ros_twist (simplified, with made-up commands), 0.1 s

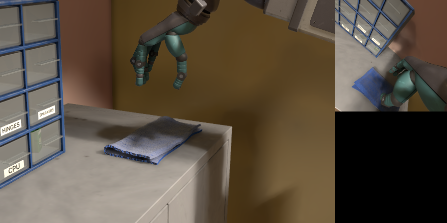R 425 -469 144, 0 1 -100, 64 -77 -1, 60, tips 15 10 122, 21 86 123, 4 85 123, -13 86 120, -28 86 105. Camera 884 361 363, -48 -83 -28, -87 50 2

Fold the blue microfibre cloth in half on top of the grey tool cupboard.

finished: true
